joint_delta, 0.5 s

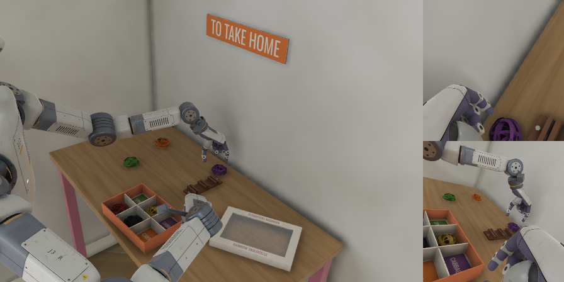R joints 60 48 -74 95 117 -44 -39, 521 -80 128, -15 40 -91, 40 86 31, 5, tips 15 32 125, 15 62 125, 7 43 74, -10 40 66, -22 39 59. L joints 52 20 -22 51 38 -62 -7, 751 275 70, -2 -7 -100, -98 18 0, 47, tips 15 -4 124, 15 -89 126, 6 -43 74, -10 -40 66, -21 -39 60. Torso joints 679. Base. Camera 288 -907 905, 30 81 -51, 94 -33 3

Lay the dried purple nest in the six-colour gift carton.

R500500500500501500499499t500500500i499500500m500500500r500500500l500500500 L537479497425466537531501t500500500m500500500r500500500l500500500 B500500500
